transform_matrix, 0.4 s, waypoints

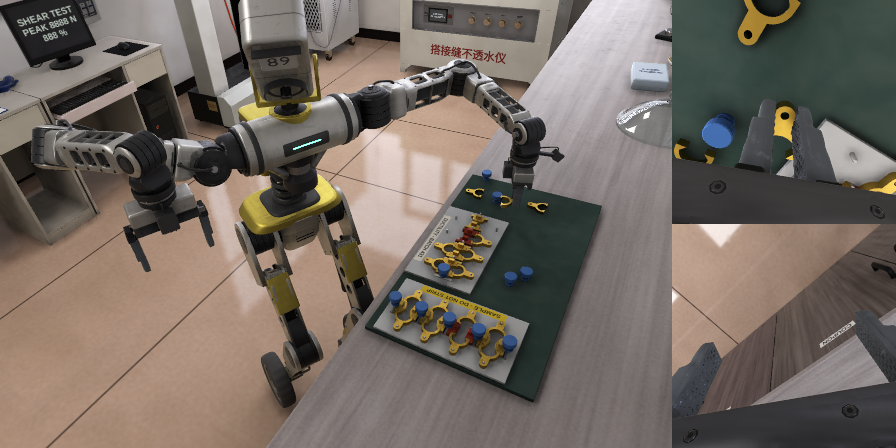R 292 -362 297, 0 0 -100, 0 100 0, 110. L 323 496 63, 0 0 -100, 75 -66 -1, 15. Base. Camera 1043 -392 881, -70 34 -63, 49 87 -8
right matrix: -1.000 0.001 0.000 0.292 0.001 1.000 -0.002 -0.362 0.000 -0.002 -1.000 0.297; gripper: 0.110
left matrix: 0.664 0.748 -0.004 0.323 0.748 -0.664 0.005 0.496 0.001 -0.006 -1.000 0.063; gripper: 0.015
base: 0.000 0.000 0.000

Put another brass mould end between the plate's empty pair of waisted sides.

left matrix: 0.865 0.501 -0.004 0.350 0.501 -0.865 0.004 0.409 -0.002 -0.006 -1.000 0.063; gripper: 0.000
